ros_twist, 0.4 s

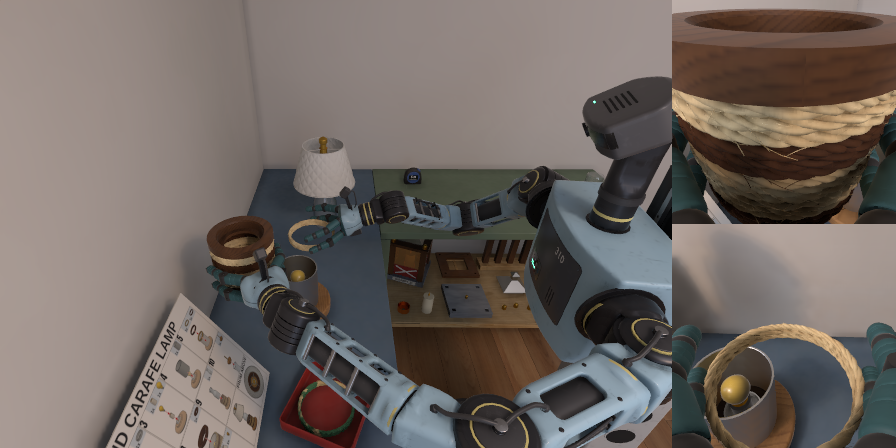R 634 -182 964, 95 17 -27, 18 -98 0, 112, tips 18 -68 130, 19 68 130, -19 70 129, -19 -70 129. L 710 74 1045, 62 -76 -18, -77 -63 0, 112, tips 18 67 129, 19 -69 129, -19 -66 130, -19 66 130. Base. Camera 447 636 1559, 12 -81 -57, -99 -14 -1

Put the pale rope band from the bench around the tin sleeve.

right_twist: {linear: {x: 0.054, y: 0.122, z: -0.053}, angular: {x: 0.02, y: -0.01, z: 0.23}}
right_gripper: {position: 0.112}
right_thumb: {thumb_x: 0.000, thumb_y: 0.000, thumb_z: 0.000}
right_index: {index_x: 0.000, index_y: 0.000, index_z: 0.000}
right_middle: {middle_x: 0.000, middle_y: -0.005, middle_z: 0.000}
right_ring: {ring_x: 0.000, ring_y: 0.004, ring_z: 0.000}
left_twist: {linear: {x: 0.000, y: 0.001, z: 0.000}, angular: {x: 0.00, y: 0.00, z: 0.00}}
left_gripper: {position: 0.105}
left_thumb: {thumb_x: 0.003, thumb_y: 0.001, thumb_z: 0.000}
left_index: {index_x: -0.003, index_y: -0.003, index_z: 0.001}
left_middle: {middle_x: 0.000, middle_y: 0.000, middle_z: 0.002}
left_ring: {ring_x: 0.000, ring_y: 0.002, ring_z: 0.003}
cmd_vel: {linear: {x: 0.000, y: 0.000}, angular: {z: 0.000}}
